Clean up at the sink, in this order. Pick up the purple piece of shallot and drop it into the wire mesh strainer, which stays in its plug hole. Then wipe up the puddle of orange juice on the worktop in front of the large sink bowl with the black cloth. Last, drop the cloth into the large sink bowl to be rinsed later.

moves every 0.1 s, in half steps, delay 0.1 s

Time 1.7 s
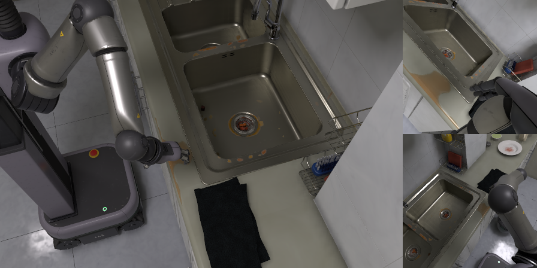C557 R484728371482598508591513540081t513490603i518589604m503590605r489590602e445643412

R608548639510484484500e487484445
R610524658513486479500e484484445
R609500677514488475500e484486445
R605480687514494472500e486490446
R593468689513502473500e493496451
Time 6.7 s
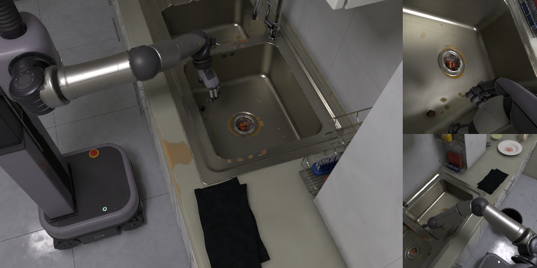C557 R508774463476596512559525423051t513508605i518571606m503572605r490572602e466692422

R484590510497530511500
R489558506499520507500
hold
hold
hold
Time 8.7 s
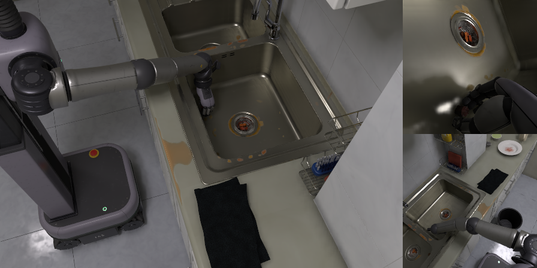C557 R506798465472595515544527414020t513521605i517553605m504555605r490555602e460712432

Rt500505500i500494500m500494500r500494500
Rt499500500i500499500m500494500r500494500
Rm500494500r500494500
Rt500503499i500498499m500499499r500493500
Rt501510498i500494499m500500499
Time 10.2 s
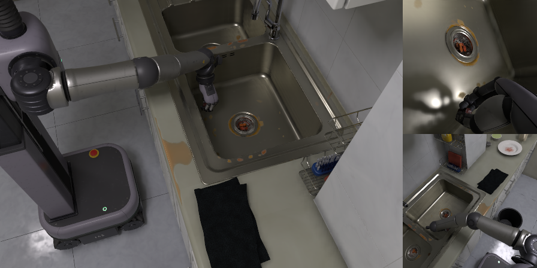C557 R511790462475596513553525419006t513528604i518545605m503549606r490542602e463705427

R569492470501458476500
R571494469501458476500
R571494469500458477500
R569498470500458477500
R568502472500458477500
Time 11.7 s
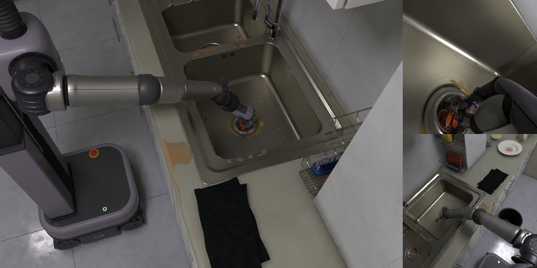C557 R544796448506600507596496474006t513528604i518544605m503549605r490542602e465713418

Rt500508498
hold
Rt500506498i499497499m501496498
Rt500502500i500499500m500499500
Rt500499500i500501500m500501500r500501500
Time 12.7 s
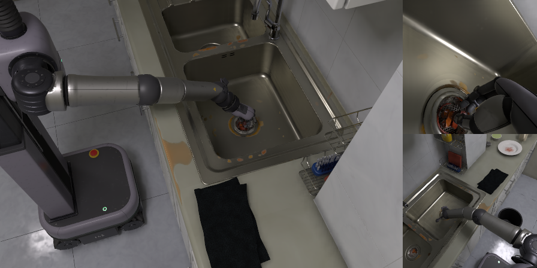C557 R545796448506600507596496474014t513524605i518549605m503553605r490546602e465713418

Ri500507501r500507499
Rr500506500
Ri500502500
hold
hold
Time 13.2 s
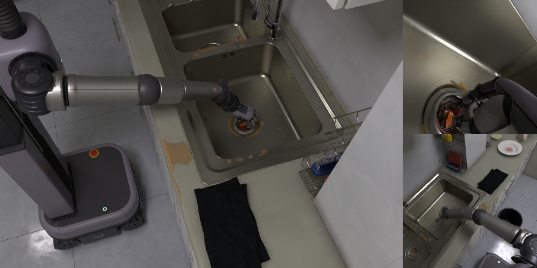C557 R545796448506600507596496474023t513521605i518557606m503557605r490557602e465713418

hold
R496466482500504500500t500493500i500508500m500508500r500508500
R491434463499508501500t500485500i500515500m500514500r500516500
R486398443499514501500m500514500
R480380432497516503500m500510500e518372422
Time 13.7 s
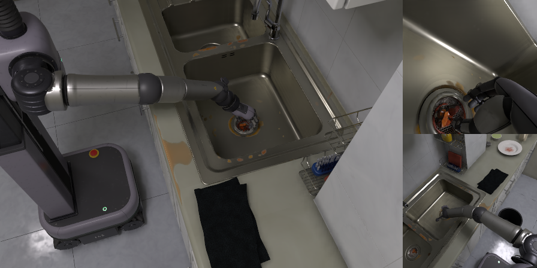C557 R544791445506600507596496472041t513513605i518567606m503566605r490567603e467703413

R477370426497518503500
R479366425499518504500
R477366424499520504500
R477368421499520504500
R476376411499520504500e467414414
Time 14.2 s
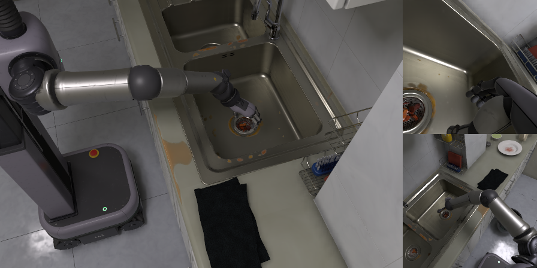C557 R541767431506600505592497460054t513506605i518572606m503573605r490573602e467680397

R473386400496520504500
R469406384496518504500
R467426371496518504500
R465448363499518504500e449470398
R465464357499516504500e446484398
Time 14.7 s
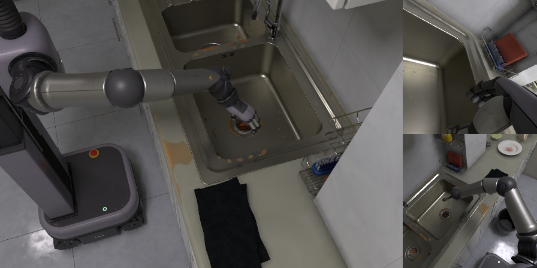C557 R537749412504600503587498450054t513506605i518572606m503573605r490573602e460669383

R465476354499516504500e443496398
R463484353497514503500
R463492353497516503500
R463498353497516503500
R463504353497516503500
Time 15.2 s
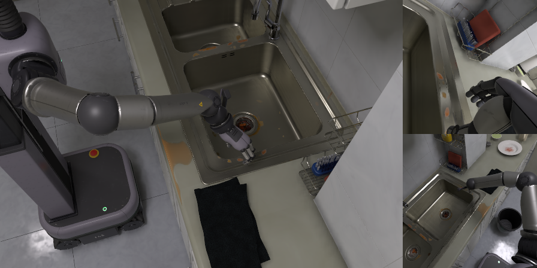C557 R530744381503600502580499441054t513506605i518572606m503573605r490573602e447668361

R463510353499514501500e439536422
R463512353499514501500e439546425
R465514357499514501500
R467514371497512503500
R473512394497510503500
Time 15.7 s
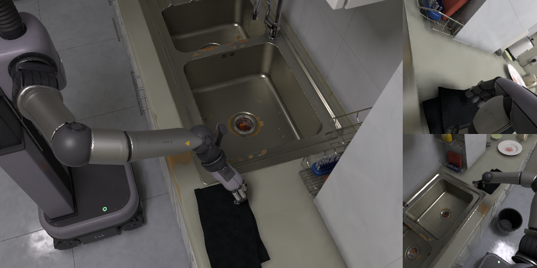C557 R523746352502600501574500433054t513506605i518572606m503573605r490573602e436675347

R482508431
R490504462499504501500
hold
hold
hold
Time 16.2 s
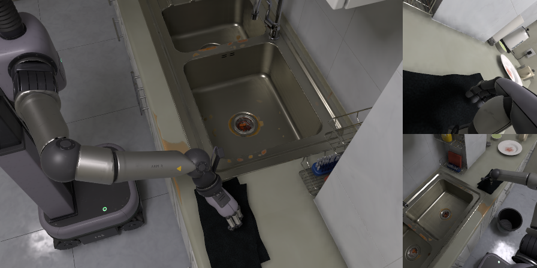C557 R520747341500600500572500430054t513506605i518572606m503573605r490573602e433678344

hold
R499500501
R500510503
R500522503
R500530503
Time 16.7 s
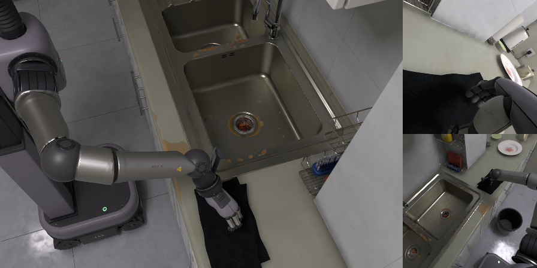C557 R520748340500600500572500430054t513506605i518572606m503573605r490573602e433678344

R500532503
R497524503
R497518503
R497512503i500501500
R499508501m501500500
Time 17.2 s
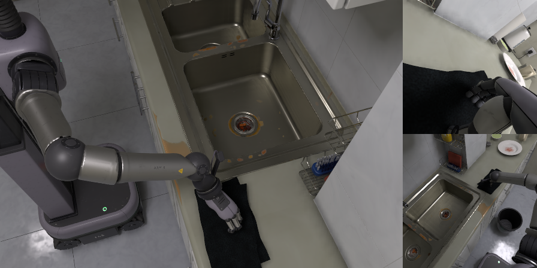C557 R521752341501600500572499430054t513506605i518572606m503573605r490573602e434678345

hold
Rt500499500m501499500
hold
hold
Rt500505500i500496500m500495500r500495500
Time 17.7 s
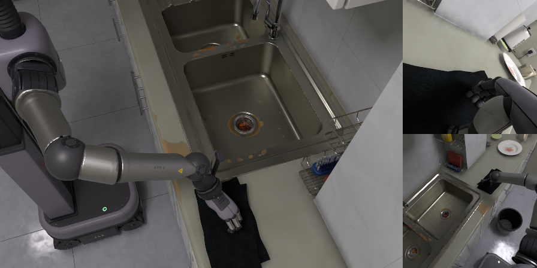C557 R521752341501600500572499430054t513506604i518572606m503573605r490573602e435678345

hold
R499506501i500496500r500495500
Rt500505500i500495500m500495500r500495500
Rt500505500i500495500r500495500
Rt500505500i500495500m500495500r500495500
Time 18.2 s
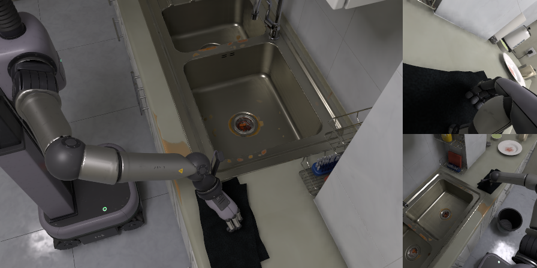C557 R521752341501600500572499430047t512509604i518569605m503568605r490567602e435678345

Rt500505500i500495500m500495500r500495500
Ri500495500r500495500
R496506501t500504500i500495500m500495500r500495500
Rt500504500i500495500m500496500r500495500
Rt500505500i500494500m500496500r500495500
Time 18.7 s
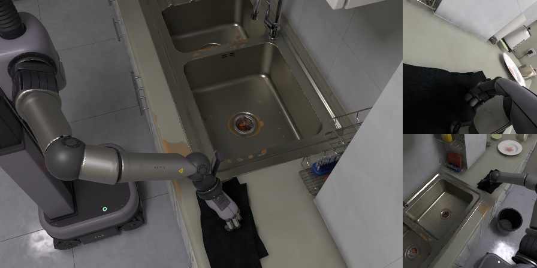C557 R521752341501600500572499430037t512513604i518563605m503562605r490559602e434678345

Ri500494500m500496500r500495500
Rt500505500i500494500m500496501r500494500
Rt500505500i500494500m500496501r500494500
Rt500505500i500494500m500496500r500494500
Rt500505500i500494500m500495500r500494500
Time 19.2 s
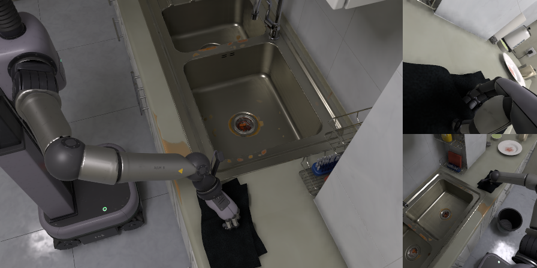C557 R521752341501600500572499430025t512518605i518555606m503556605r490552603e434678345

Rt501506500i500493500m500495500r500494500
Rt501506499i500493499m500495500r500494499
R497506503t501506500i500493499m500495500r500494499
Rt500506499i500493499m500495500r500494499
Rt500505500i500494500m500496500r500495500
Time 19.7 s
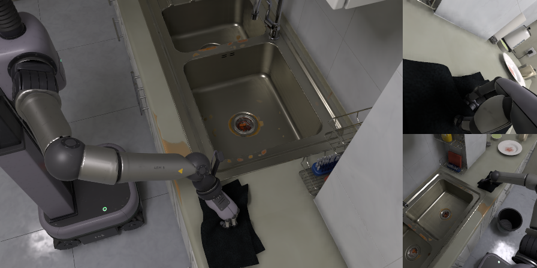C557 R521752341501600500572499430012t512523605i518548606m503549605r490544602e434678345

Rt500507499i500494499m500495500r500495500
Rt500502499i500493498m500495500
Rt500502499i500497499m500495500
Rm500494500
Ri499499500m500494500
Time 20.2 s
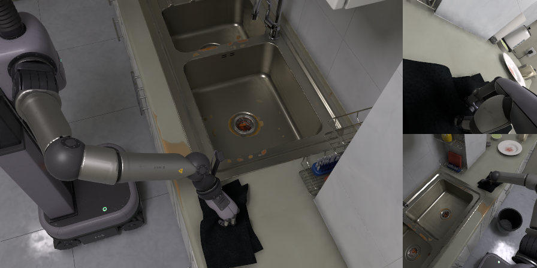C557 R521752341501600500572499430009t512522605i518543606m503544606r489539603e434678345

Rt501505499i499498499m500499499
Rt502517496i499492497m501496497
Rt503528490i498485493m501493495
Rt504535485i498481491m501490494
hold
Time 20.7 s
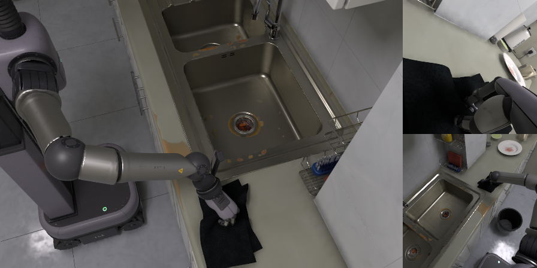C557 R521752341501600500572499430006t512524605i519542605m504543605r489538602e434678345

hold
Rt504533485m500489495
Ri498481490
hold
Rt504534485
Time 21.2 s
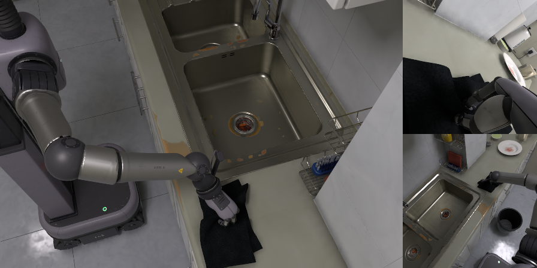C557 R521752341501600500572499430005t513525605i518541605m507542606r489538602e434678345

hold
R487506507503500503500
R469506520506502506500
R448506533508502508500
R431506544511500511500
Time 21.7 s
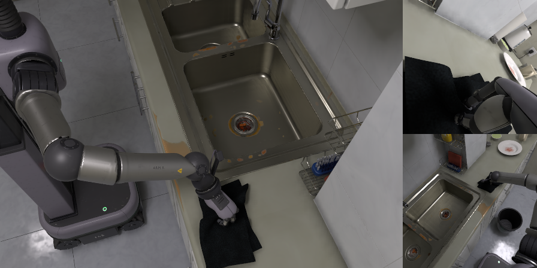C557 R519752342499600501571501430005t513525605i518542605m507542606r489539603e432678344

R422504550513500513500
R418502554513500516500
R418500554513500516500
R421498557511502514500
R426496559511502511500
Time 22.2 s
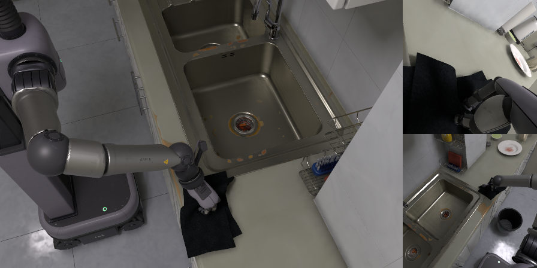C557 R504752351492599509571512431005t513524605i518541605m507542606r489538603e428664347

R434494564508502508500
R445494569507502507500
R455494574
R462496575501500504500
R468500578
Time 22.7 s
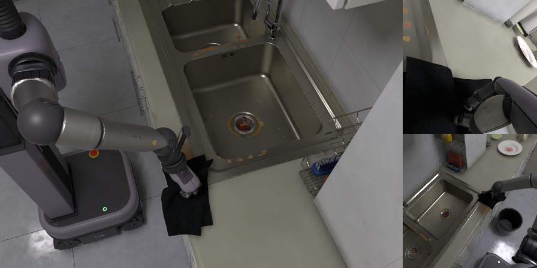C557 R494751363487598513570518431004t513524605i517541605m507542606r489538602e428655354

R470504578
R473508575
R475510571
R476510569
R476510566
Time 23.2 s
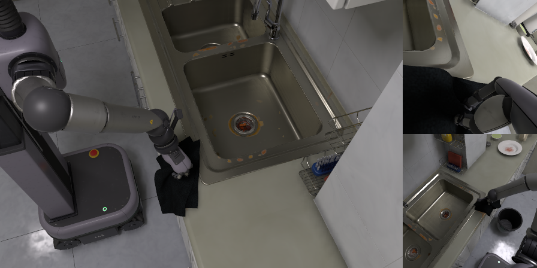C557 R488752377486598513570519431004t513524605i517541605m507542605r489538602e431652358

R477506565
R479502564
R482498564
R482498564
R482498564
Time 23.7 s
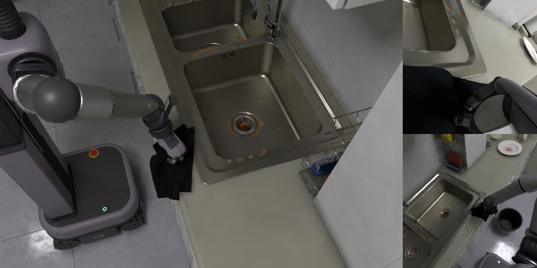C557 R484752389486598513570519431004t513524605i517541605m507542605r489538602e435650363

R480498562
R480498562
R480496562
R482496564
R489498562
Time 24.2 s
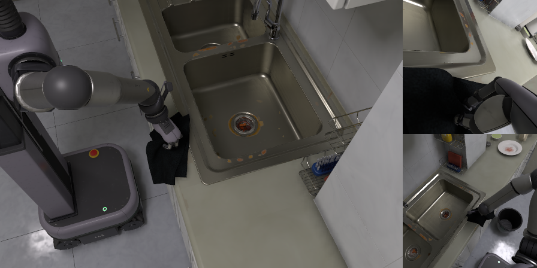C557 R480751402486598513570519431004t513524605i517541605m507542605r489538602e440648371

R499500561
R517502548
R537504531
R547508499
R545510463
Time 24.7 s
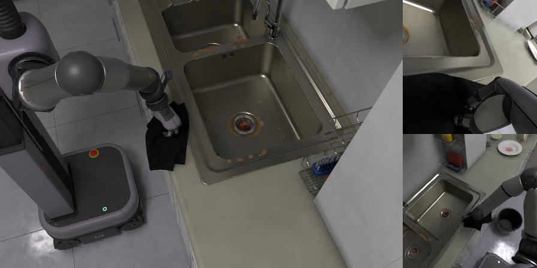C557 R482751411486598513570519431004t513524605i517541605m507542605r489538602e445649378

R540510432
R534512412
R530516402
R528520401
R528520398
